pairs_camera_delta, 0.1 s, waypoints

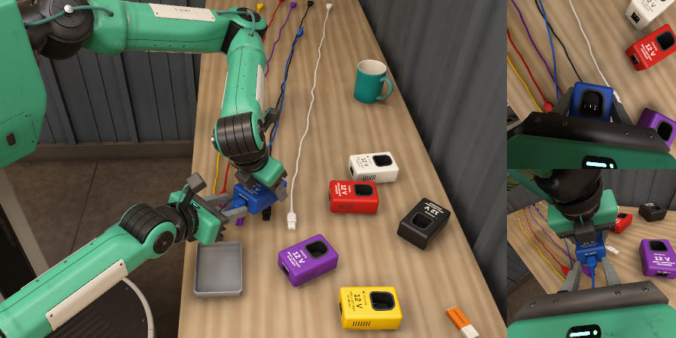R -43 71 965, 62 -14 77, 72 48 -50, 40. L 32 37 1040, 27 47 84, 73 47 -50, 65. Camera 795, 0 -74 -68

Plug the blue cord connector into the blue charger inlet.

R: position x=-9 y=-12 z=-24 rotation rx=-0.1 ry=+0.1 rz=+0.0 | L: position x=+37 y=-32 z=+20 rotation rx=+0.2 ry=+0.2 rz=-0.2 grip=-10
